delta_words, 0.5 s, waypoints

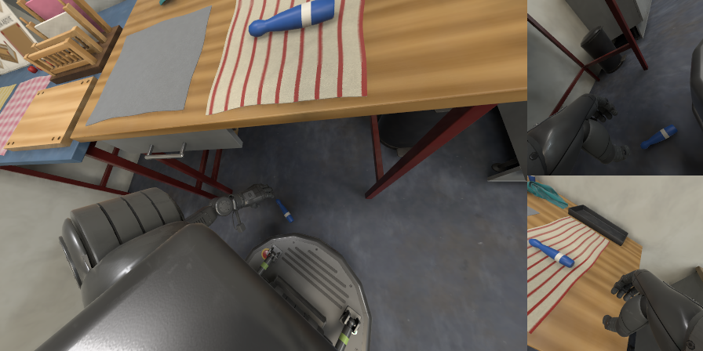R 204 116 264, -17 99 1, 9 0 100, 42, tips 15 18 124, 21 75 126, 4 75 126, -12 76 122, -27 78 109. L -221 745 156, 7 100 4, -84 8 -54, 60, tips 15 -9 124, 21 -84 125, 4 -84 125, -13 -85 122, -28 -86 109. Base. Head 40 49. Camera 1032, -27 90 33, 96 29 0

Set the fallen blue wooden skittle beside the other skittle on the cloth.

R down 2 tipaway 0t500500500i500499500m500500500r500500500l500500500 L right 2 down 22 away 2 tipaway 1t500500500i500499500m500499500r500500500l500500500 B500500500
